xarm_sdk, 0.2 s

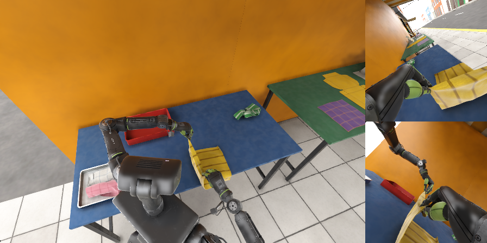R 356 -11 965, 26 73 -64, 22 60 77, 0, tips 15 50 122, 24 56 127, 2 49 126, -12 47 122, -28 49 109. L 480 206 1008, 11 -27 -96, -84 49 -24, 0, tips 13 -43 125, 22 -51 126, 6 -52 127, -13 -47 122, -28 -49 110. Base. Camera -52 -202 1909, 51 44 -74, 64 -77 -2
right.set_servo_cartesian([355.6, -11.4, 965.1, 129.5, -0.1, 159.9])
right.set_gripper_position(0)
right.move_thumb(15.1, 50.0, 122.4)
right.move_index(23.7, 55.6, 126.9)
right.move_middle(1.6, 48.9, 126.3)
right.move_ring(-12.0, 47.0, 121.8)
right.move_little(-28.0, 49.1, 108.9)
left.set_servo_cartesian([479.9, 206.4, 1008.0, -166.0, -10.1, -122.7])
left.set_gripper_position(0)
left.move_thumb(12.7, -42.7, 125.3)
left.move_index(22.4, -50.9, 125.9)
left.move_middle(6.4, -52.1, 126.6)
left.move_ring(-12.5, -47.1, 122.0)
left.move_little(-28.0, -49.3, 109.6)
base.move(0.0, 0.0, 0.0)

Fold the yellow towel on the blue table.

right.set_servo_cartesian([356.3, -12.5, 965.2, 129.5, -0.2, 159.8])
right.move_thumb(19.5, 78.1, 105.5)
right.move_index(18.8, 32.0, 116.0)
right.move_middle(5.2, 36.8, 119.1)
right.move_ring(-12.0, 47.6, 121.9)
right.move_little(-27.9, 49.7, 108.9)
left.set_servo_cartesian([481.1, 205.2, 1008.4, -166.0, -10.1, -122.7])
left.move_thumb(19.8, -82.9, 104.4)
left.move_index(18.2, -27.8, 114.4)
left.move_middle(5.1, -38.8, 119.3)
left.move_little(-27.9, -49.3, 109.6)
base.move(0.2, -0.2, 0.0)
